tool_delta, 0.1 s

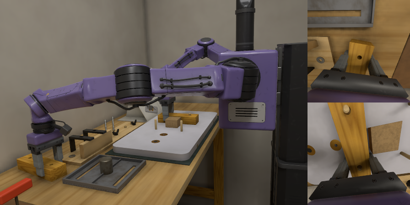R 55 313 1197, 0 100 0, -40 0 -92, 57. L -352 341 745, 0 100 0, -55 0 -83, 57. Base. Camera 363, -1 20 98, 100 6 0

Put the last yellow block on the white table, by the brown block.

R501501501499501500514 L500500501500500500490 B500500500
